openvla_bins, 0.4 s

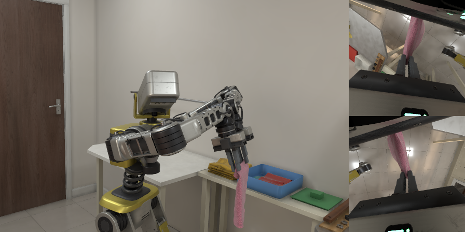R 219 184 1100, 26 97 -1, 84 -23 -50, 8. L 266 170 1190, 26 96 -1, -84 23 49, 8. Base. Camera 649, 4 -99 -16

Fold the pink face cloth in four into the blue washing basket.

128 128 128 128 128 128 14 128 128 128 128 128 128 15 180 134 174
